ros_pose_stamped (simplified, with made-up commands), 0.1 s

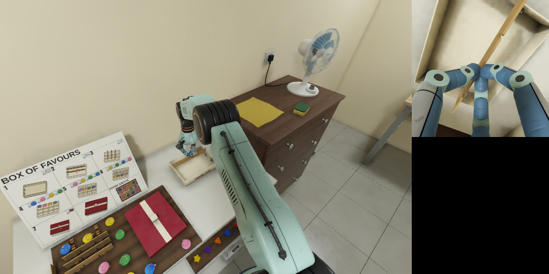R 614 -179 93, -8 3 -100, 100 -1 -8, 0, tips 0 -8 146, 6 4 146, -5 5 146. Base. Camera 36 159 779, 61 -46 -65, -60 -80 0
pose: {position: {x: 0.6141, y: -0.1787, z: 0.0926}, orientation: {x: -0.710, y: -0.703, z: 0.017, w: 0.037}}
gripper: {position: 0.0000}
thumb: {thumb_x: 0.0000, thumb_y: -0.0081, thumb_z: 0.1463}
index: {index_x: 0.0056, index_y: 0.0042, index_z: 0.1458}
middle: {middle_x: -0.0054, middle_y: 0.0046, middle_z: 0.1462}
base: {forward: 0.0000, left: 0.0000, turn_left: 0.000}

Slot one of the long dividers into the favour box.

pose: {position: {x: 0.6277, y: -0.1869, z: 0.0886}, orientation: {x: -0.713, y: -0.700, z: 0.031, w: 0.044}}
gripper: {position: 0.0069}
thumb: {thumb_x: 0.0000, thumb_y: 0.0062, thumb_z: 0.1382}
index: {index_x: -0.0121, index_y: -0.0068, index_z: 0.1328}
middle: {middle_x: 0.0117, middle_y: -0.0067, middle_z: 0.1331}
base: {forward: -0.0002, left: 0.0002, turn_left: 0.000}
